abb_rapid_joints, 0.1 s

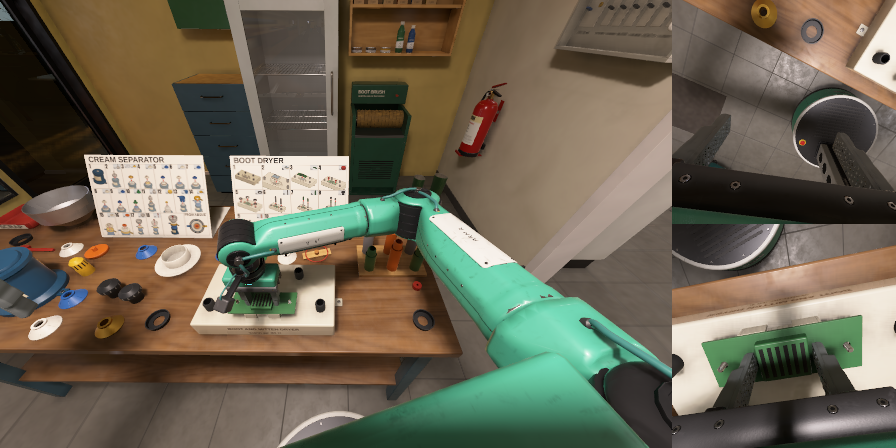R joints 78 9 -89 102 -101 92 109, 461 82 99, 0 0 -100, 27 96 0, 59. L joints 150 83 -128 124 108 -104 41, 400 428 316, 0 0 -100, 0 -100 0, 110. Torso joints 549. Base. Head -15 42. Camera 135 -19 617, 72 -19 -67, -26 -97 0
T_ROB_R: MoveAbsJ [78.5,8.6,-88.8,102.5,-101.4,91.9,108.9], vmax, fine, tool0;
T_ROB_R: g_MoveTo 59.0;
T_ROB_L: MoveAbsJ [150.2,82.8,-128.4,123.9,107.6,-104.1,40.9], vmax, fine, tool0;
T_ROB_L: g_MoveTo 110.0;
Set_torso [549.4];
Set_base [0.0,0.0,0.0];
Set_head [-15.0,42.0];

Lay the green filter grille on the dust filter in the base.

T_ROB_R: MoveAbsJ [78.5,8.6,-88.7,102.4,-101.4,91.9,108.9], vmax, fine, tool0;
T_ROB_R: g_MoveTo 71.9;
